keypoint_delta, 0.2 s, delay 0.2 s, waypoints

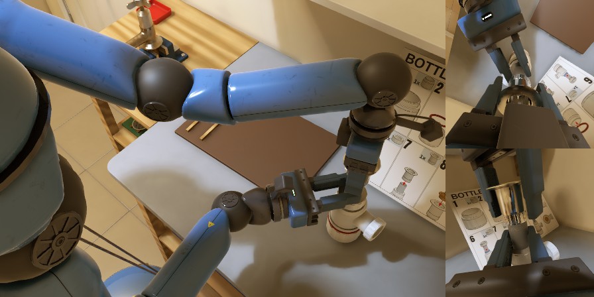R 169 722 448, 99 0 17, 17 0 -99, 31. L 179 673 450, 0 100 0, 40 0 92, 62. Camera 884, -7 79 61, 100 9 0

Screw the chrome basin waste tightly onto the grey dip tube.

R499501500502499490499499511 L498489500499500490508501510
